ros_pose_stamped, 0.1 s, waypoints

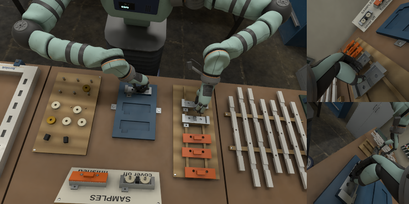R 444 44 30, -1 -5 -100, -2 100 -5, 9, tips 13 27 105, 20 48 106, 5 49 105. L 512 277 54, -1 0 -100, -100 -1 1, 17, tips 13 -25 105, 20 -54 105, 5 -54 106. Camera 816 52 677, -44 8 -90, -5 99 11
right_pose: {position: {x: 0.4441, y: 0.0442, z: 0.0301}, orientation: {x: 0.011, y: -1.000, z: 0.027, w: 0.006}}
right_gripper: {position: 0.0085}
right_thumb: {thumb_x: 0.0134, thumb_y: 0.0273, thumb_z: 0.1048}
right_index: {index_x: 0.0199, index_y: 0.0484, index_z: 0.1057}
right_middle: {middle_x: 0.0050, middle_y: 0.0486, middle_z: 0.1048}
left_pose: {position: {x: 0.5119, y: 0.2766, z: 0.0536}, orientation: {x: 0.710, y: -0.705, z: -0.001, w: 0.003}}
left_gripper: {position: 0.0168}
left_thumb: {thumb_x: 0.0125, thumb_y: -0.0247, thumb_z: 0.1046}
left_index: {index_x: 0.0202, index_y: -0.0538, index_z: 0.1054}
left_middle: {middle_x: 0.0052, middle_y: -0.0544, middle_z: 0.1058}

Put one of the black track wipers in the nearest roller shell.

right_pose: {position: {x: 0.4445, y: 0.0431, z: 0.0290}, orientation: {x: 0.011, y: -1.000, z: 0.009, w: 0.005}}
right_gripper: {position: 0.0000}
right_thumb: {thumb_x: 0.0134, thumb_y: 0.0310, thumb_z: 0.1037}
right_index: {index_x: 0.0194, index_y: 0.0455, index_z: 0.1046}
right_middle: {middle_x: 0.0049, middle_y: 0.0475, middle_z: 0.1047}
left_pose: {position: {x: 0.5120, y: 0.2771, z: 0.0537}, orientation: {x: 0.710, y: -0.704, z: 0.000, w: 0.003}}
left_gripper: {position: 0.0174}
left_thumb: {thumb_x: 0.0124, thumb_y: -0.0247, thumb_z: 0.1046}
left_middle: {middle_x: 0.0061, middle_y: -0.0549, middle_z: 0.1058}
